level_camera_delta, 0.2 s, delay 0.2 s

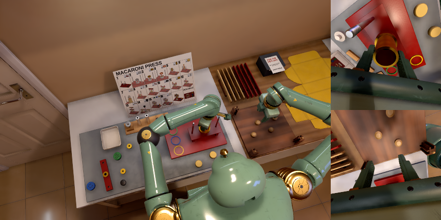R 413 1056 473, 0 100 0, 15 0 -99, 52. L 140 1078 438, 0 100 0, -47 0 -88, 47. Base. Camera 1240, -5 90 43, 100 5 0

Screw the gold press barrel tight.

R500500500 L502501500499600500495 B500500500
